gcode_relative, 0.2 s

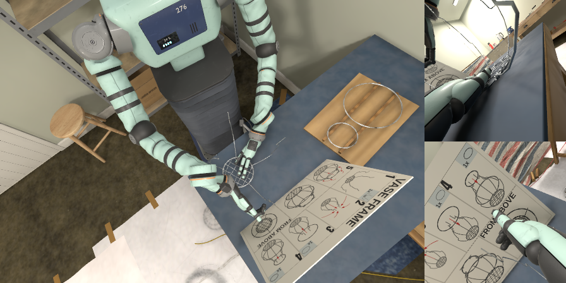R 617 20 992, 28 94 -19, 68 -33 -66, 0, tips 54 80 67, 19 67 88, 4 70 93. L 438 31 777, 24 -34 -91, -68 61 -41, 25, tips 47 -87 62, 23 -121 81, 4 -128 86. Base. Camera 663 -32 1652, -40 -3 -92, 40 89 -20

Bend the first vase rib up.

T1 G91 G1 X12.5 Y20.0 Z-12.9 A-4.9 B0.8 C0.7 S0.0
T2 G91 G1 X0.0 Y0.0 Z0.0 A0.0 B0.0 C0.0 S9.7
